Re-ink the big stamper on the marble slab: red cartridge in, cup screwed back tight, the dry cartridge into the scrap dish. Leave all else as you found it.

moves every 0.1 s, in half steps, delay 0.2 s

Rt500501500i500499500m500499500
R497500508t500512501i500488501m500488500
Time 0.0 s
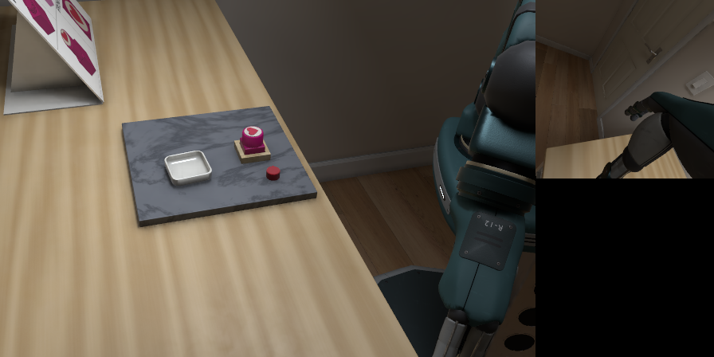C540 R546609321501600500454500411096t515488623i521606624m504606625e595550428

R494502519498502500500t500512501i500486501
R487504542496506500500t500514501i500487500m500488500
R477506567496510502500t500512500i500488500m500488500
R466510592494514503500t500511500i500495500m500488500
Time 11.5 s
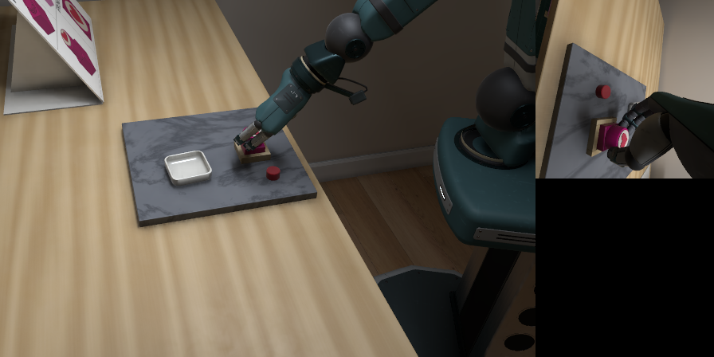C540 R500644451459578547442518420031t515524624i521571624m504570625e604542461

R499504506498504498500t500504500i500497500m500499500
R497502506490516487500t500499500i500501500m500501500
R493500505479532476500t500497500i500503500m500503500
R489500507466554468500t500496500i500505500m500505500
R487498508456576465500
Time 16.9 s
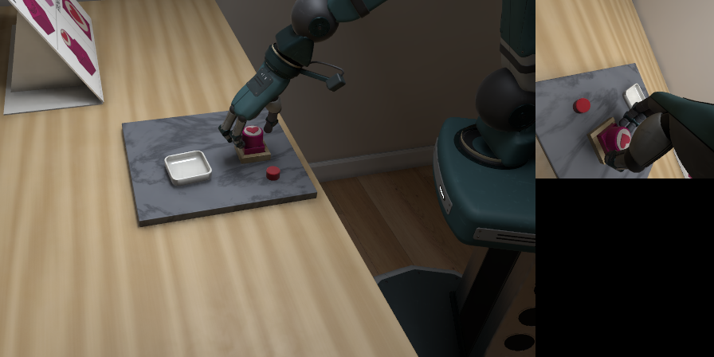C540 R498644451509597523409518463044t516517625i521576625m504576625e594543461

R501500512452596503500
R504500514451596512500
R507500511448592522500
R509502511447584528500
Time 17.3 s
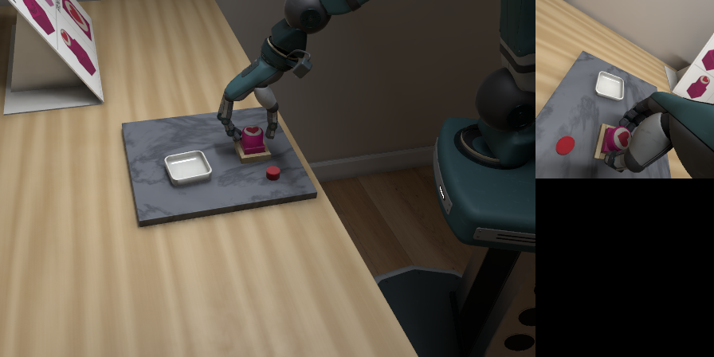C540 R498644452512597479405517526044t516517625i521576625m504576625e597543462

R511504509455564531500
R509504507467542526500
R504502504482522516500
hold
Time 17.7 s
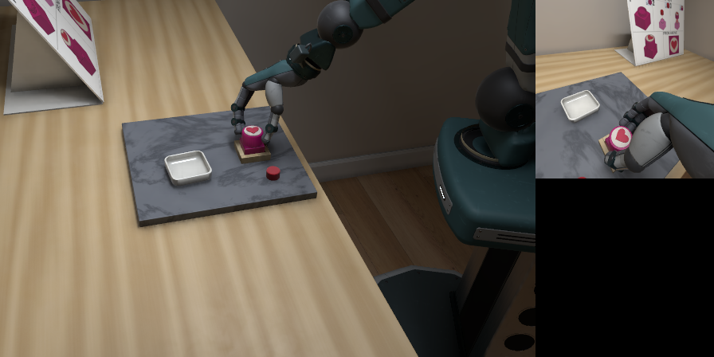C540 R499643452474582450427517566044t516517625i521576625m504576625e605542462

hold
R500500502
hold
hold
Rt499506499i500496500m500495500
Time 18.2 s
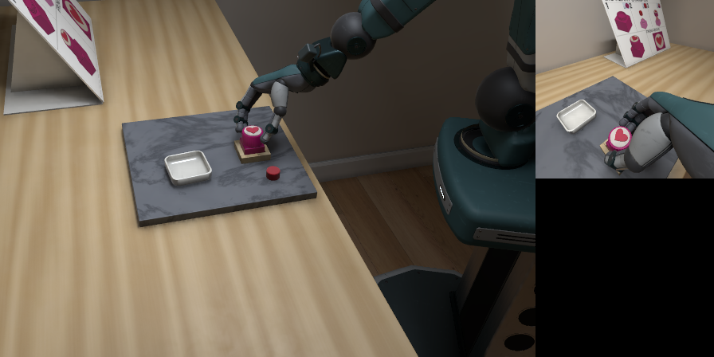C540 R499643453467578447430517570044t516517625i521576625m504576625e605542462

hold
Rt500505500i500496500m500495500
R500500500504496498500t500500501i500496500m500496500
R498498498513486488500t500499500i500501500m500499500
R494498497524472479500t501510498i500495499m500497499
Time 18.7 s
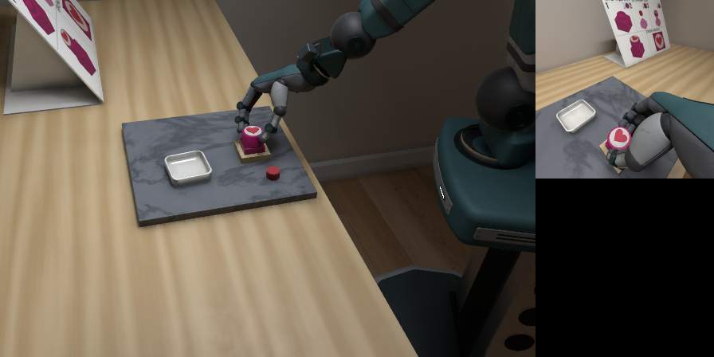C540 R499643453467578447430517569036t515521624i521572625m504572625e605542462

R489498493539448471500t502522495i500489498m500494498
R489496491549426470500t502528492i499484496m500491497
R491496489552412476500t501522493i499486496m500492497
R495500489550406482500t501523493i499484496m500490497
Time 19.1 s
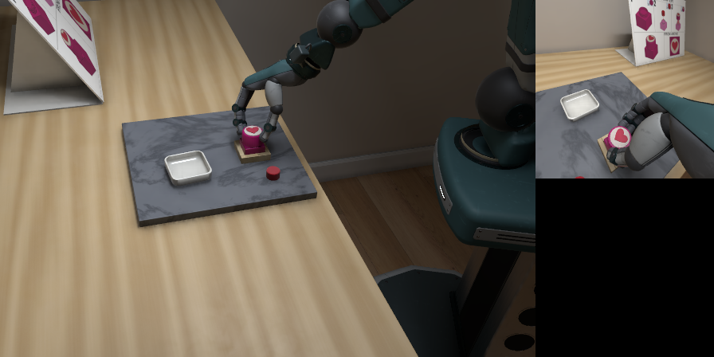C540 R498643452494592461415516551032t516524624i521570625m504571625e600542462

R499502488549404492500t501521494
R503502488546404501500t501520495i499485497m501492498
R507504489547404509500t501519495i499488497m501494498
R509506491548404517500t500516496i499489498
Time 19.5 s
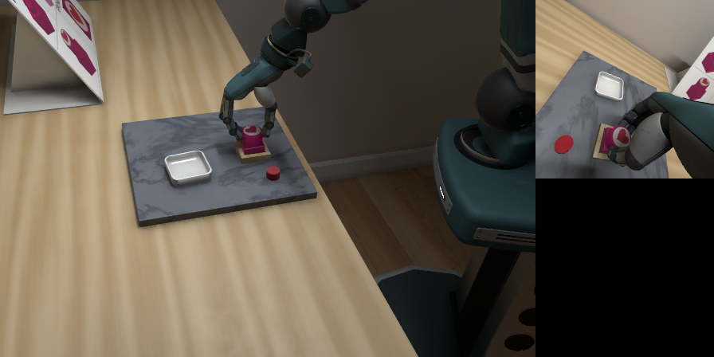C540 R498643452516599503402517492030t516524624i521570625m503569625e595543461

R513508494549408527500t500514496i500491498m500495498
R516510496548416535500t500513497
R514510498540436536500t500512498i500492499m501496499
R510508501529456529500
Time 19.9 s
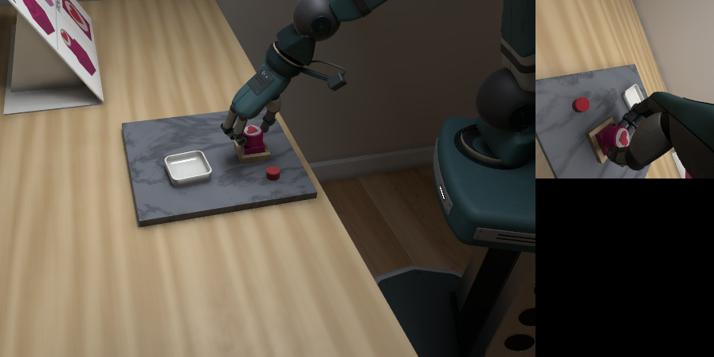C540 R499643451486591539425516436031t515524624i521570625m504569625e601542461

R506506501516478516500t500514497i499491499
Rt500513497
R500506504t500512497i499492498
Rt500511498i500493499m500496499
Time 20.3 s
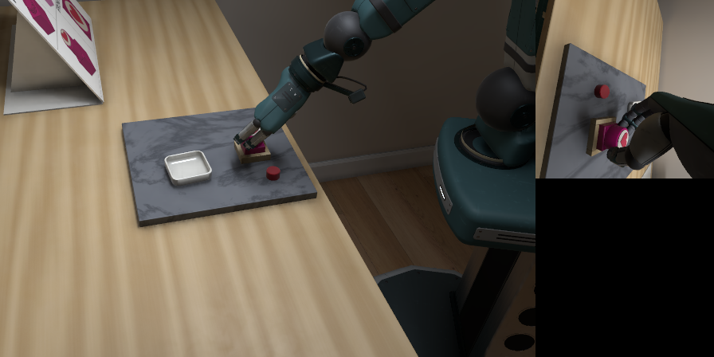C540 R499643451459578547441517421032t515523624i521571625m504570626e604542461

Rt500508498i500495499m500497499
Rt500503500i500499500m500499500
R498504504500502498500t500499500i500501500m500501500
R496502504490514487500t500497500i500503500m500504500
R494500505479532476500t500496500i500505501m500506500
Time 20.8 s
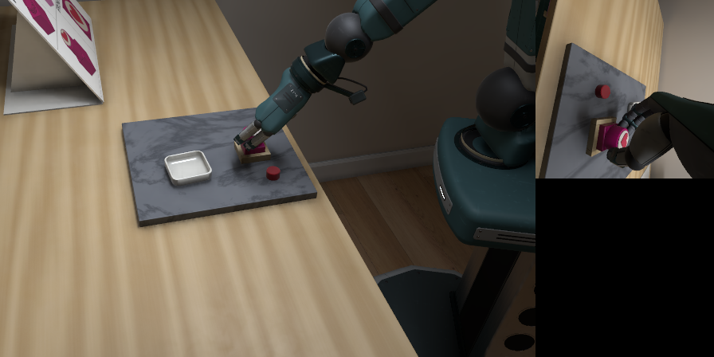C540 R499644451459578547442517421033t515522625i521571625m504570626e604542461

R491498507466556468500t500495500i500507501m500507500
R487496508456576465500t500497500i500508501m500504500
R487498510452590469500i500507500m500501499
R489498511453594477500i500501500
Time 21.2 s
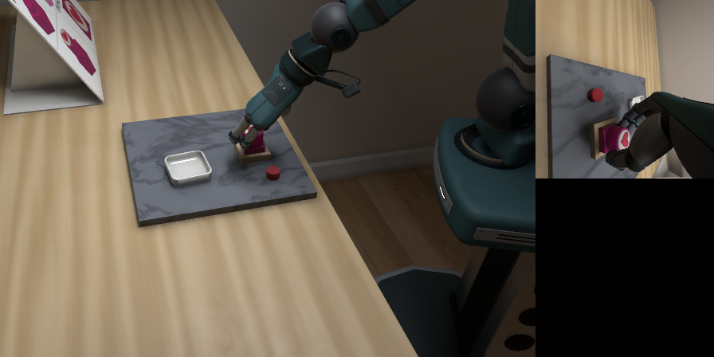C540 R499643451488591539424517437044t515517625i521576626m504577626e598543461

R493496511454596485500i500497500
R497498512453598495500
R501500512452598503500
R504500514451596512500
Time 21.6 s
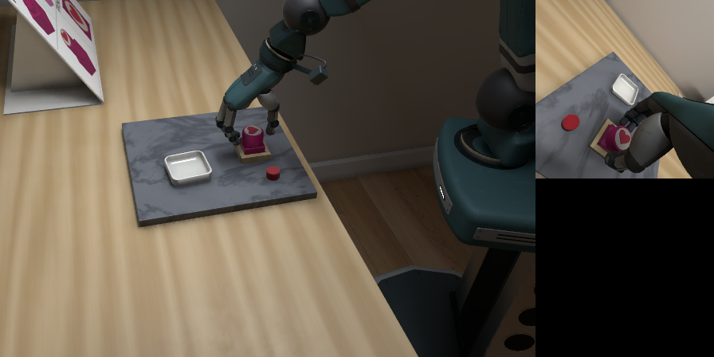C540 R498643452518598501402518494045t515517625i521578626m504576625e595543461

R507500511448590522500
R511502511449582530500
R511502511455564529500
R507504507467542526500
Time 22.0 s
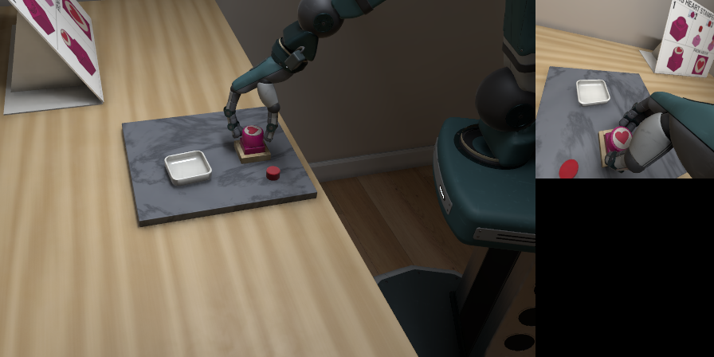C540 R499643452493591460416516552045t515517625i521577626m504577625e603542462

R502504504482522516500
hold
hold
hold
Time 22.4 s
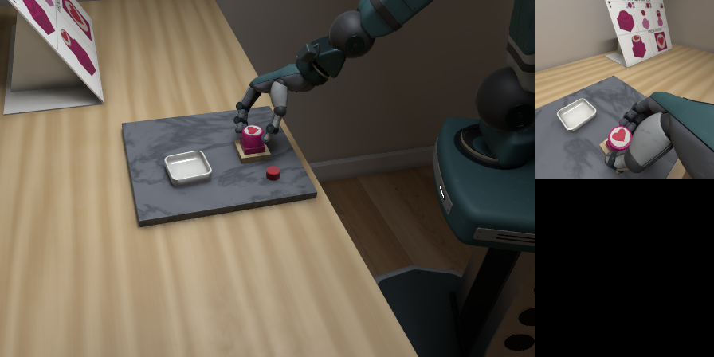C540 R499643453467578447430517569045t515517625i521577626m504577625e605542462

hold
Rt500505500i500494500m500495500
hold
Rt500505500i500494500m500495500
R500498500504496498500t500505500m500496500
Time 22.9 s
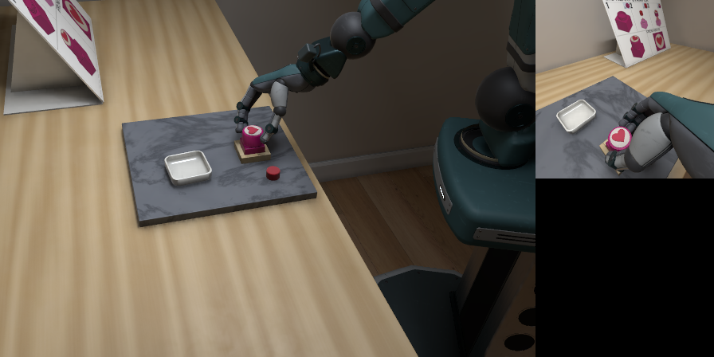C540 R499643453467578447430517569038t515520625i521572626m504573625e605542462

R498498498513486488500t500505499i500495499m500499500
R496496496524472479500t501515496i500489497m500496498
R491496495539448471500t502524493i500483495m500493497
R489496491549426470500t502521495i500485496
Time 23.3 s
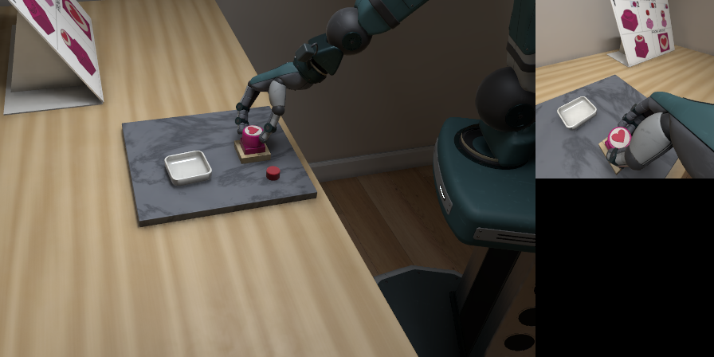C540 R499643453479585452424517563033t515522624i521570626m504572625e604542462

R491498489552414476500i499484496m500493498
R495498489551408484500t501516496i499487497m501495499
R499500488549404492500
R503502488548402499500t501515496i499488497m501497499
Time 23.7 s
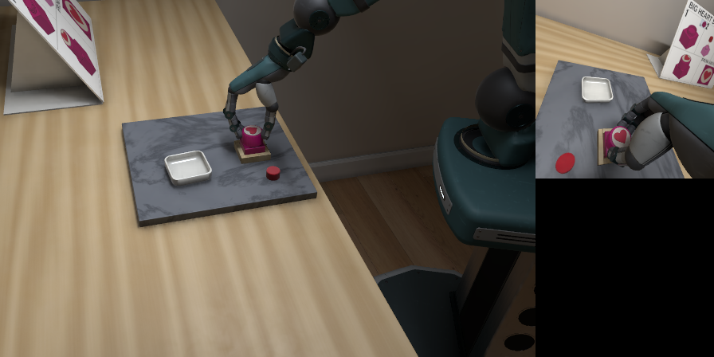C540 R498643452514598485403516517031t515523624i522569625m504569624e596543462

R507504489547404509500t501513497i498489497m500497499
R511506491546406517500t501512497
R513508494547408527500i499490498m500498500
R516510496548414535500
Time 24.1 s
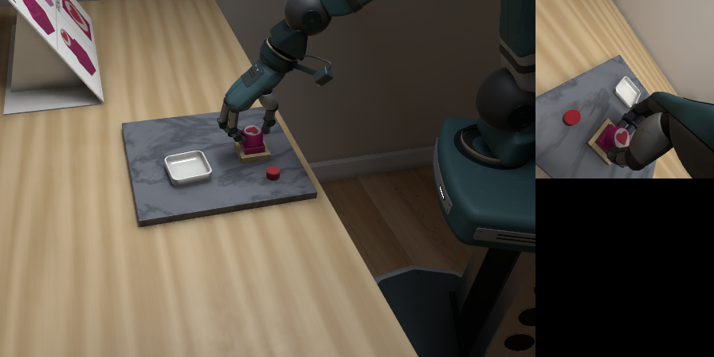C540 R499643451503596528412516454031t516523624i521570625m504569625e596543461

R514508498540434536500t500513497
R510508501529456529500i499489498m500497499
R506508503516478516500
hold
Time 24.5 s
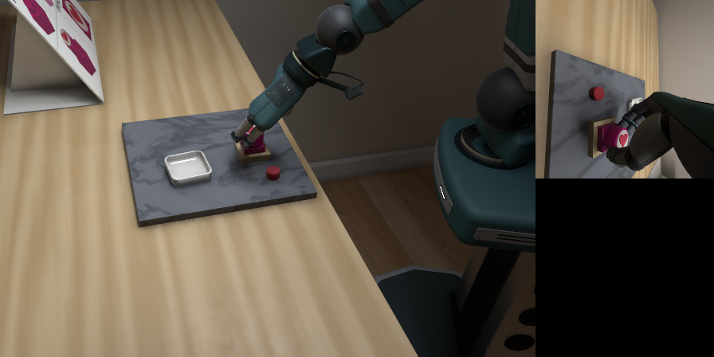C540 R499643451463580547440517422032t516523624i521570625m504570625e604542461

hold
Rt499509498i500492498m500498499
R498504504498504496500t500503500i500497500m500499500
R496502504490514487500t500499500i500501500m500501500
R495500507479530476500t500497500i500503500m500504500
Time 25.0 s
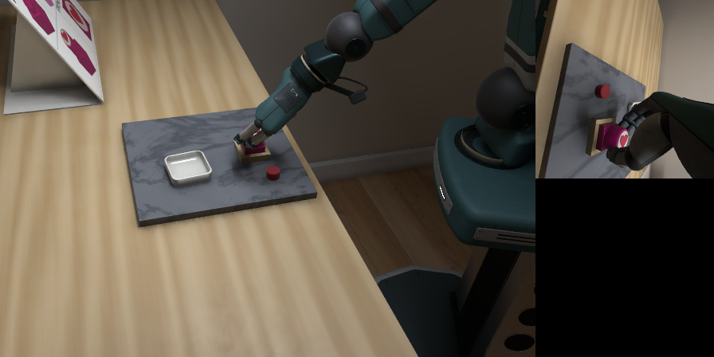C540 R499643451459578547442517421032t516523624i520570625m504570625e604542461

R491498507466554468500t500496500i500505500m500506500
R487496508456576465500t500495500i500505500m500506500
R487496510452590469500t499497500i501505500
R489496511453594477500i501502500m500501500
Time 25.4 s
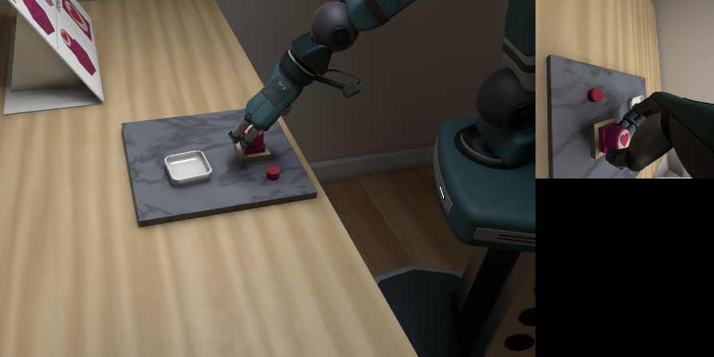C540 R499643451488591539424517437040t516519624i520575625m504575625e598543461

R495498511454596487500i501500500
R497498512453598495500i500499500
R501498512452596503500
R503500512451594512500
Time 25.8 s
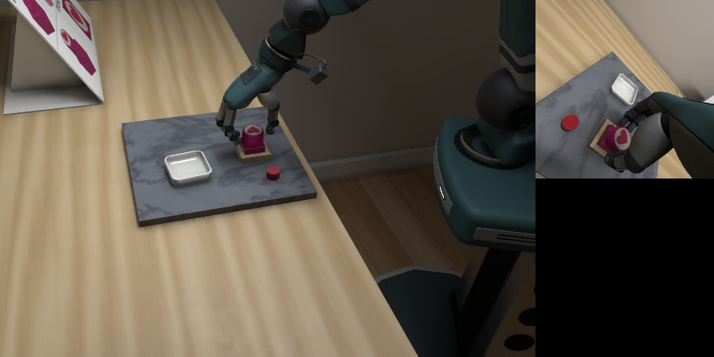C540 R499643452517598501402517494045t515517624i521577626m504577625e595543461

R507502511448590522500
R509502511447584528500
R511502509455564529500
R509504507467542526500
